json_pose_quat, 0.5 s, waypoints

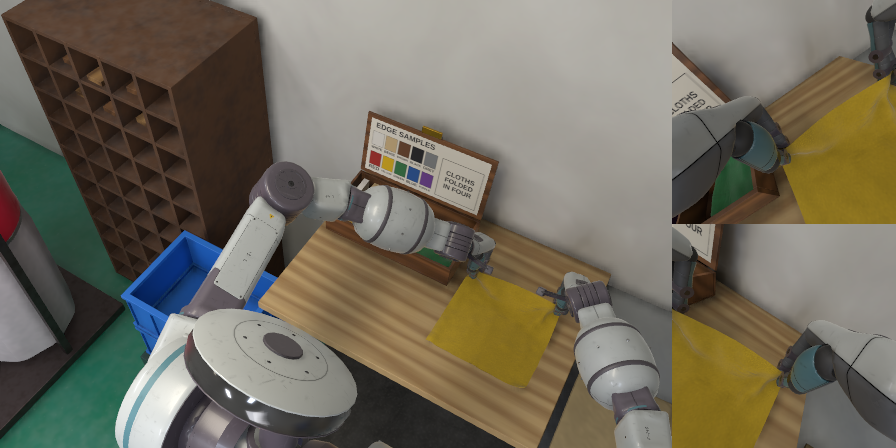R 868 -304 74, 0 9 -100, 100 8 1, 0, tips 21 53 153, 32 65 156, 6 61 154. L 865 -70 70, -1 -5 -100, -99 10 1, 0, tips 20 -51 153, 30 -64 155, 6 -59 154. Base. Camera -220 -305 1524, 54 34 -77, 52 -85 -1
{"right": {"position": [0.868, -0.304, 0.074], "rotation": [0.030, -0.679, -0.733, -0.033], "gripper": 0.000, "thumb": [0.021, 0.053, 0.153], "index": [0.032, 0.065, 0.156], "middle": [0.006, 0.061, 0.154]}, "left": {"position": [0.865, -0.070, 0.070], "rotation": [0.021, 0.670, -0.742, 0.013], "gripper": 0.000, "thumb": [0.020, -0.051, 0.153], "index": [0.030, -0.064, 0.155], "middle": [0.006, -0.059, 0.154]}, "base": [0.000, 0.000, 0.000]}

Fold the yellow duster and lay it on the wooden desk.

{"right": {"position": [0.923, -0.306, 0.068], "rotation": [0.027, -0.679, -0.733, -0.035], "thumb": [0.026, 0.085, 0.139], "index": [0.028, 0.040, 0.144], "middle": [0.007, 0.053, 0.149]}, "left": {"position": [0.921, -0.073, 0.063], "rotation": [0.019, 0.671, -0.741, 0.015], "thumb": [0.025, -0.082, 0.139], "index": [0.028, -0.040, 0.144], "middle": [0.007, -0.050, 0.149]}}
